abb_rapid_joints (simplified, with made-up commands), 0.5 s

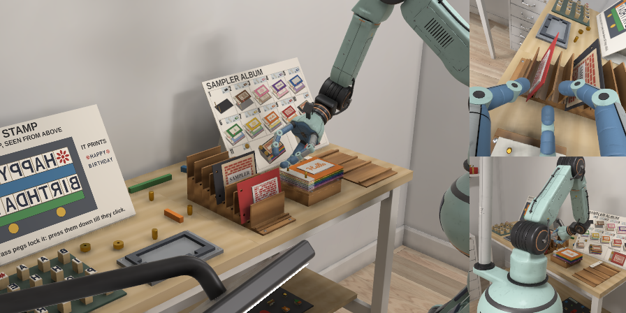R joints 0 34 118 86 59 -55, 436 213 133, 12 85 -50, 95 -24 -18, 39, tips 0 -34 146, 21 12 147, -21 12 147. Torso joints 276. Base. Camera -405 1675 821, 52 -77 -38, -82 -57 1
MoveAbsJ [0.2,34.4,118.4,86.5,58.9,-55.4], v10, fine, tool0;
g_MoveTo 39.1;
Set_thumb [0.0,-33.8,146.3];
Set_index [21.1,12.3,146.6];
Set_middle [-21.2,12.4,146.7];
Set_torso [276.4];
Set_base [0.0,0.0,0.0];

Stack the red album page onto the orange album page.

MoveAbsJ [0.5,37.4,117.3,88.7,64.4,-59.6], v30, fine, tool0;
g_MoveTo 3.0;
Set_thumb [0.0,-14.3,142.3];
Set_index [0.6,0.4,138.6];
Set_middle [-0.7,0.6,138.7];
Set_base [0.0,0.2,0.0];
